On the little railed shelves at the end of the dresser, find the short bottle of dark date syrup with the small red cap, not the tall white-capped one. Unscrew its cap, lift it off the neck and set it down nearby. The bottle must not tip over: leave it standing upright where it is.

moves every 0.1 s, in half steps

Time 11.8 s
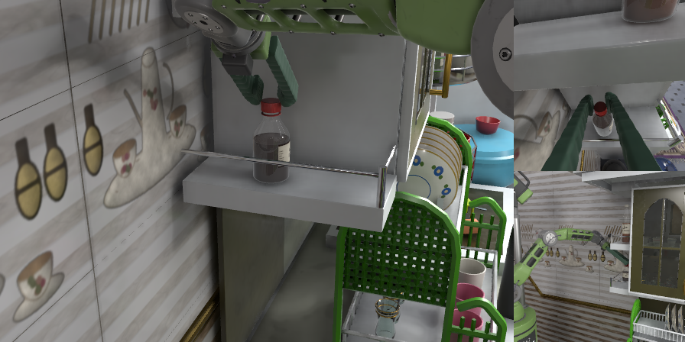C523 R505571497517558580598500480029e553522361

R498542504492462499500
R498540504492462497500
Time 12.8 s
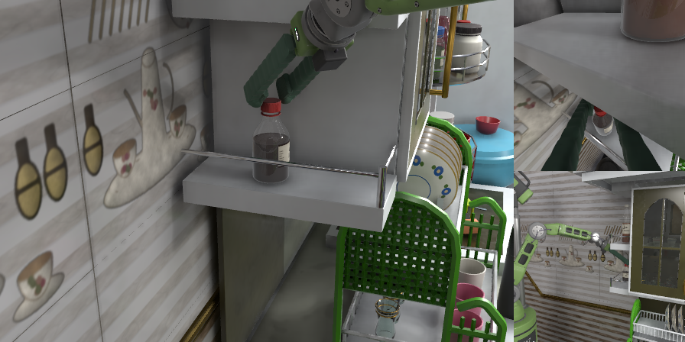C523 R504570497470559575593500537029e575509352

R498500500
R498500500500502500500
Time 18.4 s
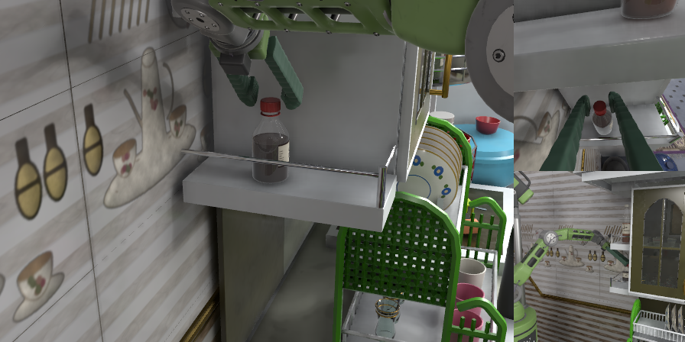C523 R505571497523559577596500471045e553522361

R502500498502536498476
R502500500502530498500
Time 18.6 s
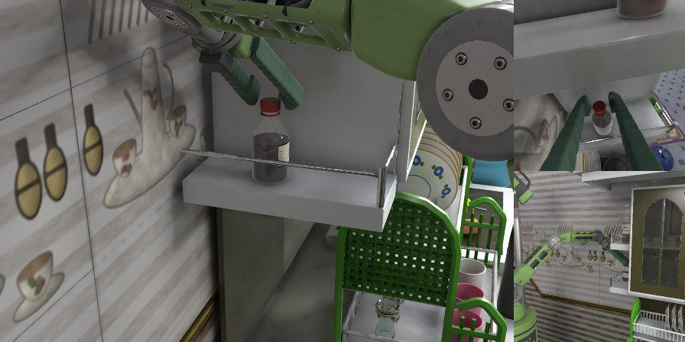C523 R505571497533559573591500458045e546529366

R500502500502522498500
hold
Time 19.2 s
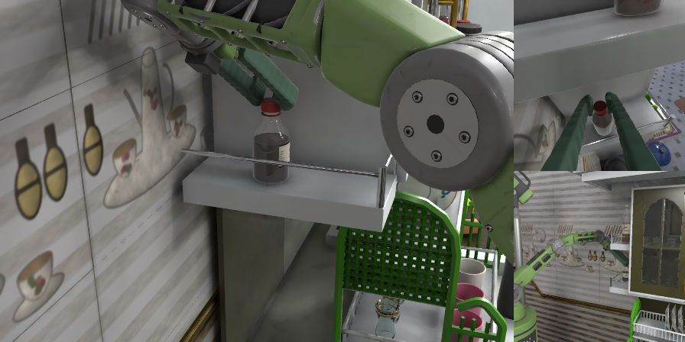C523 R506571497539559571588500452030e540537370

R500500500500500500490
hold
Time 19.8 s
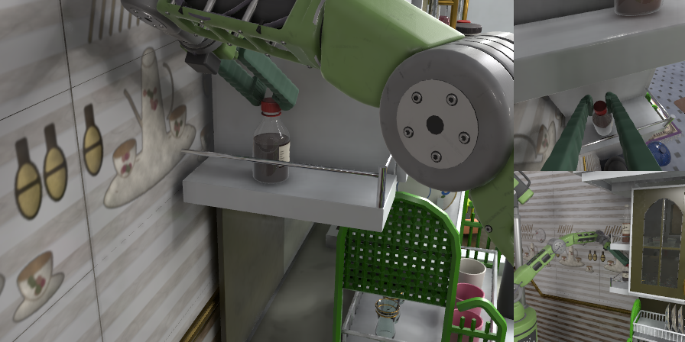C523 R506571497539559571588500452030e540537370

R499534506496494498500
R499536506494486499500
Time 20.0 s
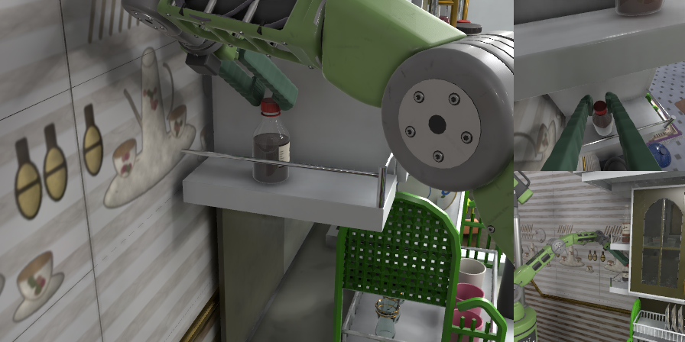C523 R505571497538558572589499454030e541536370

R499536506494474499500
R499536506494466499500
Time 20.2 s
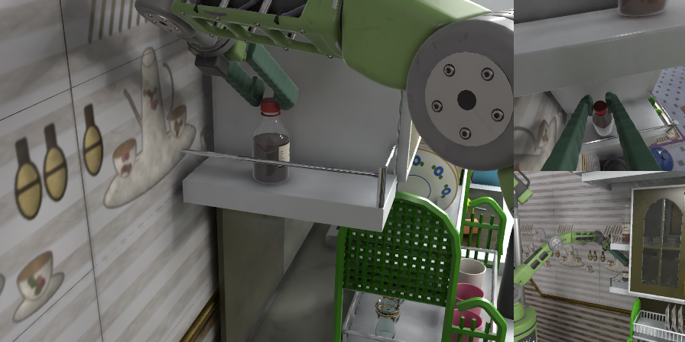C523 R505571497531558576593500462030e546529366

R497538506492464499500
R497538506492462499500
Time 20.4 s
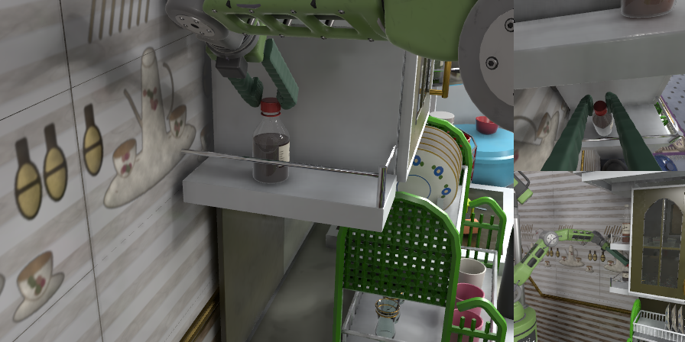C523 R505571497520558579597500476030e553522361

R498538504494462499500
R498540504494464497500
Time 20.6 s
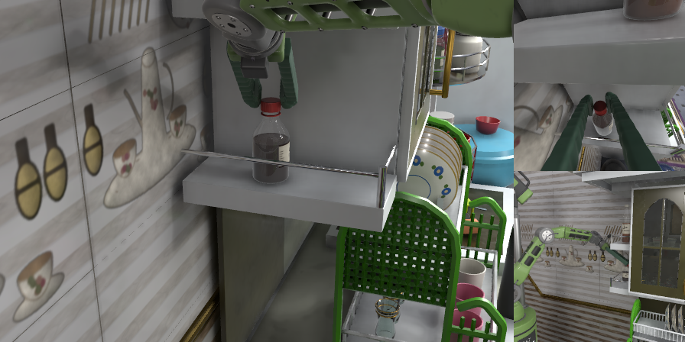C523 R505571497507558581600500491030e560516357

R496540504492464497500
R496542504492464497500
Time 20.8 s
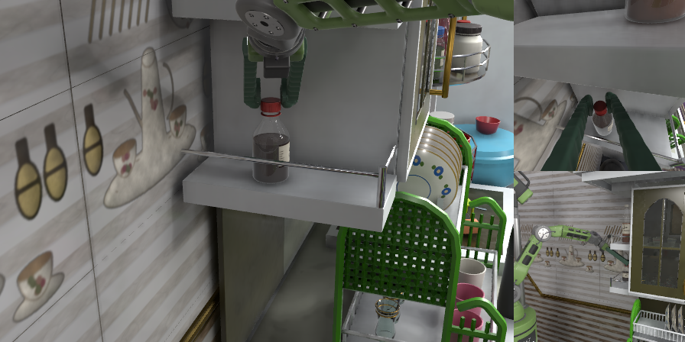C523 R505571497496558581600500505030e565512354

R496542504492464497500
R494544501492464497500
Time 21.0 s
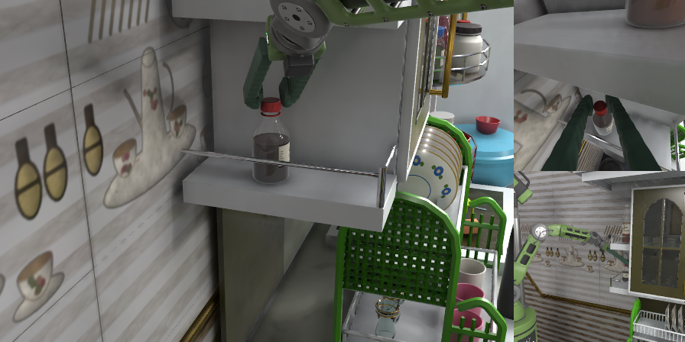C523 R504571497487559580599500516030e570510353

R494544501494470497500
R494540501496476498515
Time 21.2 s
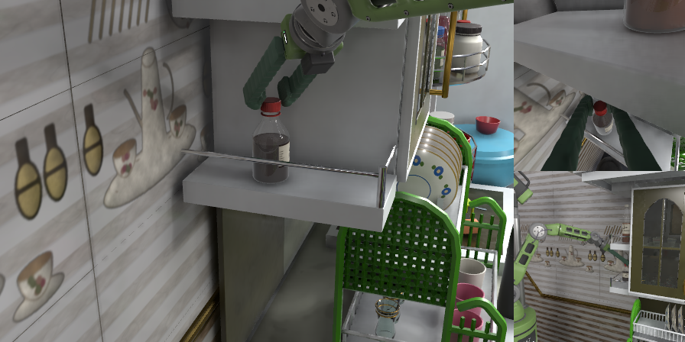C523 R504571497475559577595500531030e573509352

R494522501498486498500
R496504500500496500500
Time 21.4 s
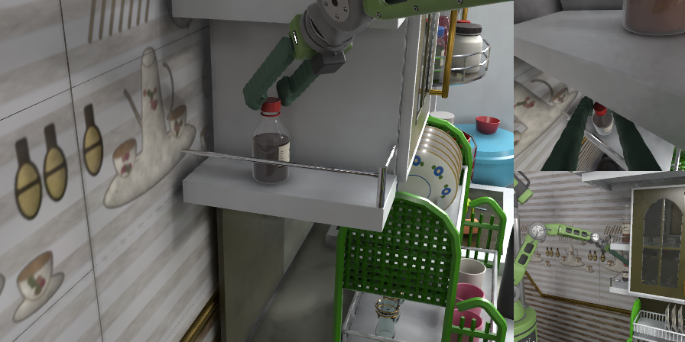C523 R504571497470559575593500537030e575509352

R496500500
hold
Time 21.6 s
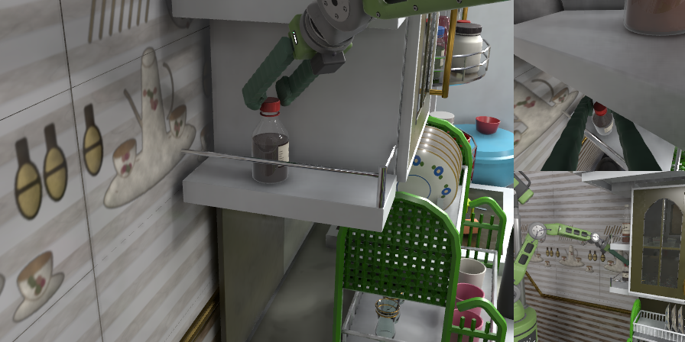C523 R503571497470559575593500537032e575508352

R500500500500510500500
R502500500500522500500
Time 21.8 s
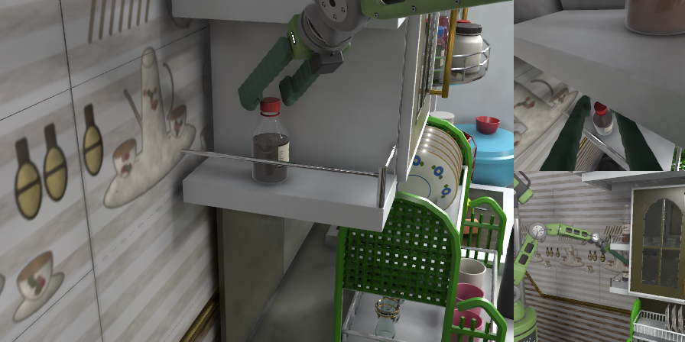C523 R504571497473559576594500534045e574509352

R500500500500530500500
R502500502500536500500
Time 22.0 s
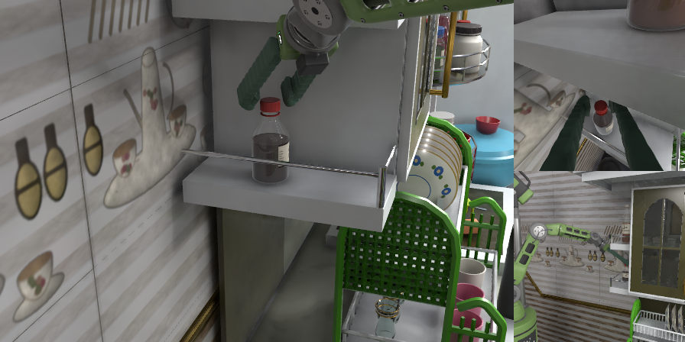C523 R504572497481559578597500524045e571509352

R504498502500538500500
R504500500500538500500
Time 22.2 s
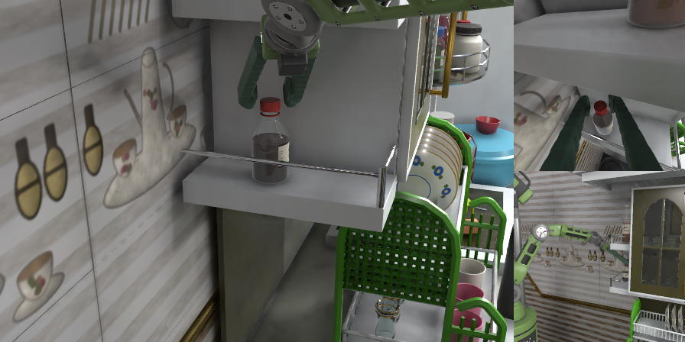C523 R504571497492559580600500509045e567511353

R502500500502538500500
R502500500502538500500
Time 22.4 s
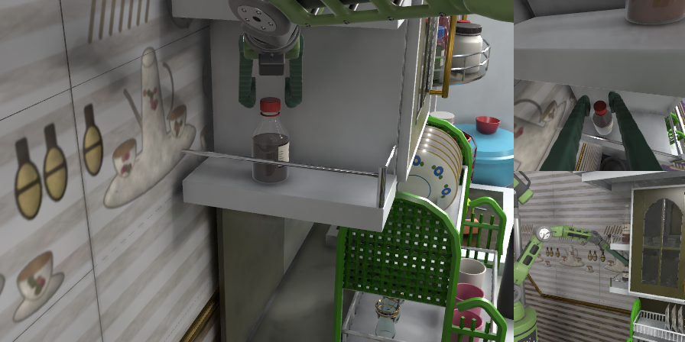C523 R504571497504559581600500495045e562514356

R504500500500538500500
R504502500500536498500
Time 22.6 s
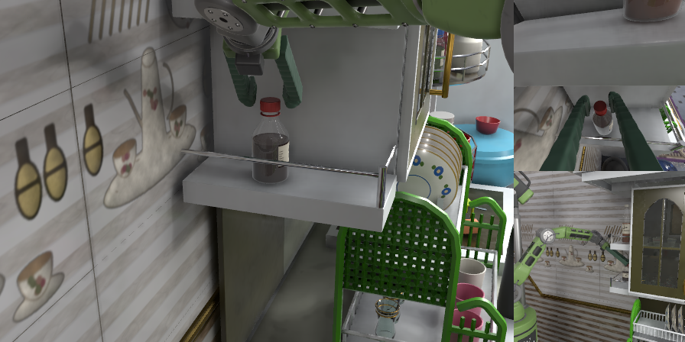C523 R505571497515559579598501481045e556519359

R502502500502536498500
R502500500502536500476
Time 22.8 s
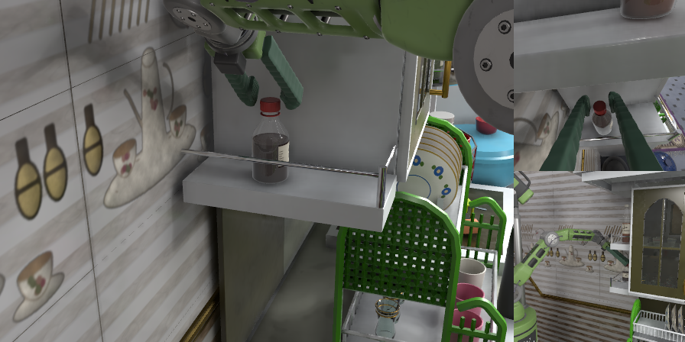C523 R505571497526559576595500467045e549525363

R502500500502530500500
R502502500502522498500
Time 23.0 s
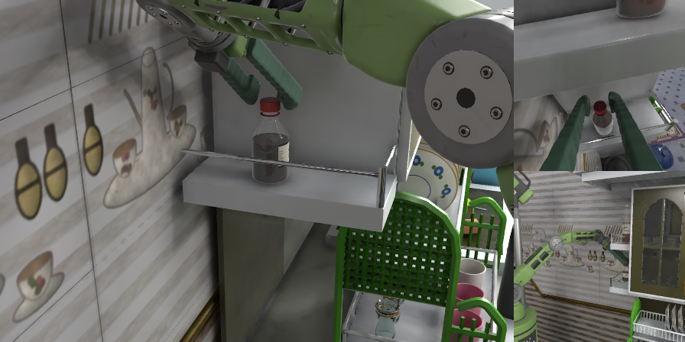C523 R505571497535559573590501456045e543533368

R502502498
hold
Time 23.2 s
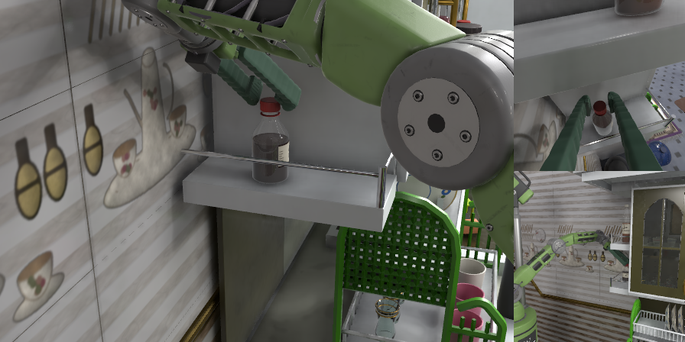C523 R505571497539559571588500452038e540537370

R500498498500500500500
R500498500500500500488
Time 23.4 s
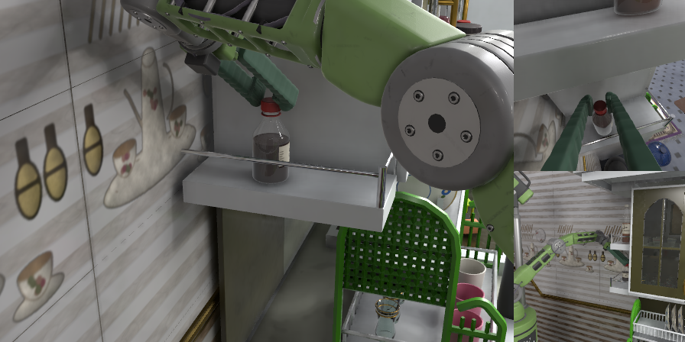C523 R506571497539559571588500452031e540537370

R500500502500500500500
hold
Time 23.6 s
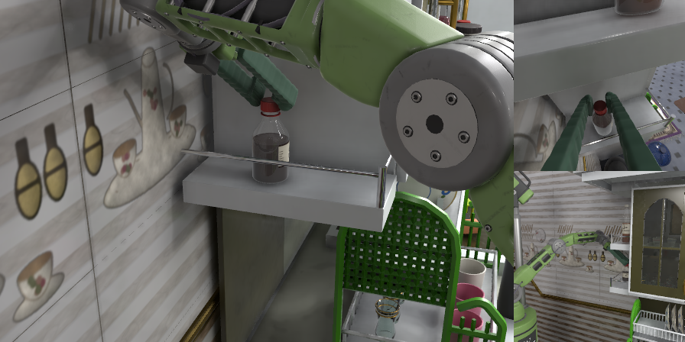C523 R505571497539559571588500452030e540537370

hold
hold
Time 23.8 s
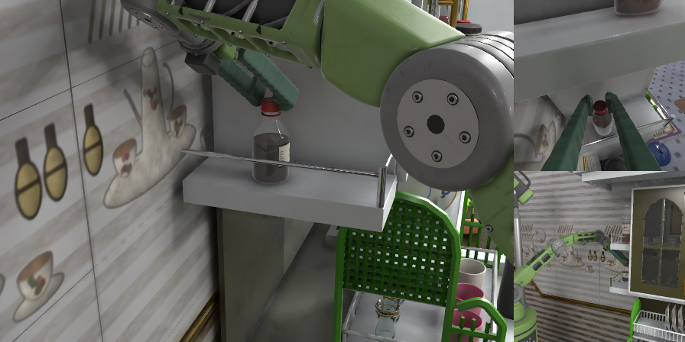C523 R506571497539559571588500452030e540537370

hold
R500516502498500500500
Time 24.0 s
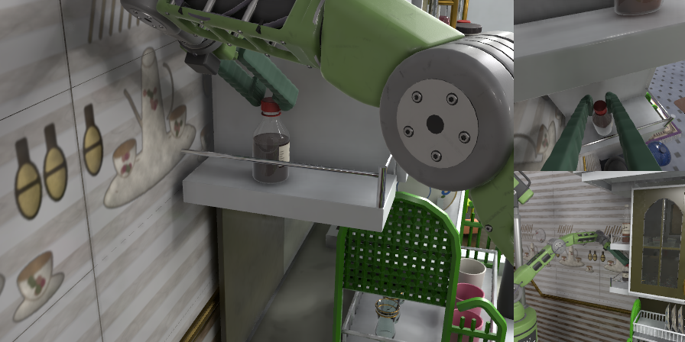C523 R506571497539559571588500452030e540537370

R500532504496500498500
R499534506496494498500
